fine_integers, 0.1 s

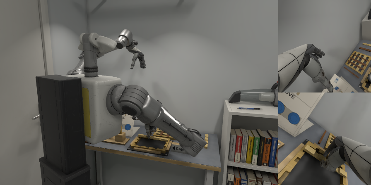R 498 -7 44, 4 0 -100, 93 36 3, 4, tips 16 36 134, 17 64 134, 7 49 68, -11 47 60. L 571 154 501, 0 0 -100, -100 0 0, 104, tips 9 10 133, 25 -112 135, 6 -113 135, -11 -113 131. Base. Camera -499 -770 602, 74 64 -20, 65 -76 -1
49824,-701,4396,17623,25676,352,357,1626,3633,13363,1711,6368,13410,700,4853,6800,-1092,4707,6008,57081,15363,50081,22206,-22205,-25,10370,876,997,13307,2487,-11244,13485,649,-11261,13530,-1133,-11324,13129,0,0,0

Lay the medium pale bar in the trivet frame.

49783,-795,3975,17623,25675,362,0,1626,5535,12664,2011,4668,12710,695,4862,6804,-1091,4714,6008,57061,15324,50093,22208,-22208,-46,10370,876,997,13307,2487,-11244,13485,649,-11261,13530,-1133,-11324,13129,21,8,2
